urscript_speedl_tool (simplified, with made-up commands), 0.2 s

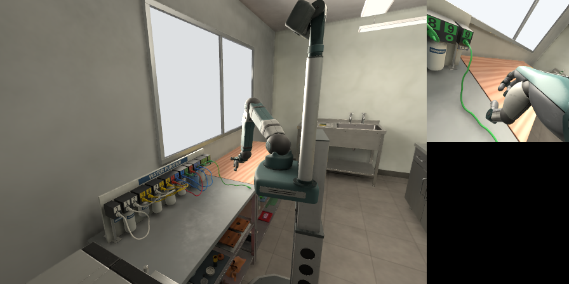R 145 608 1491, -25 95 20, 1 -20 98, 17, tips 17 25 107, 17 69 108, 6 44 74. Base. Camera 768, -1 25 97, 100 4 0

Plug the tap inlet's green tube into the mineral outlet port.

speedl(in_tool([-0.175, -0.117, 0.076, -0.25, 0.64, 0.96]), a=5)
rq_move(211)
set_thumb([0.000, 0.000, 0.000])
set_index([0.000, 0.000, 0.000])
set_middle([0.000, 0.000, 0.000])
set_base([0.000, 0.000, 0.00])
